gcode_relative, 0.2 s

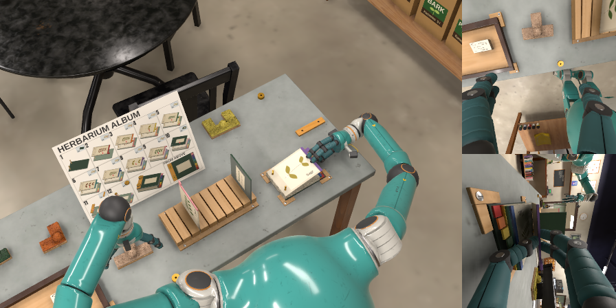R 493 -270 57, -25 96 -8, -3 8 100, 0, tips 0 -7 145, 12 7 146, -12 7 146. L 271 365 243, -1 1 -100, 0 -100 -1, 126, tips 0 75 145, 12 -74 147, -12 -74 147. Base. Camera -402 269 1620, 53 -15 -83, -32 -95 -3

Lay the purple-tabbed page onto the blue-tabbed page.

T1 G91 G1 X-0.1 Y-0.4 Z-0.1
